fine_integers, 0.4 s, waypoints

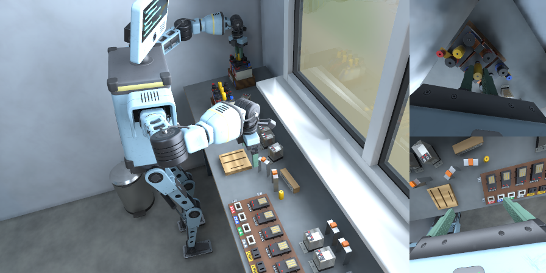R 333 -436 250, 0 1 -100, 0 -100 -1, 110. L 571 457 184, 0 0 -100, 49 -87 0, 19. Base. Camera 96 -1275 1113, 7 76 -65, 96 -22 -15
33255,-43601,25020,-31316,-5,-24,11000,57084,45715,18351,30343,8013,-40,1938,0,0,0

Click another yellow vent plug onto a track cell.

33251,-43629,25006,-31318,-4,-21,11000,57076,45715,16898,30342,8015,-40,36,0,-18,-1
